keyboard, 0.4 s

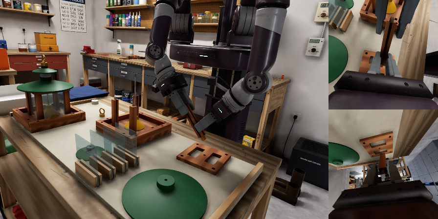R 92 216 680, 55 76 -36, 59 -4 80, 32. L 140 258 647, -54 76 36, 56 0 83, 19. Base. Camera 1175, 2 31 95, 100 -7 0

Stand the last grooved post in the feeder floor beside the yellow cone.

R> x32 L> z17
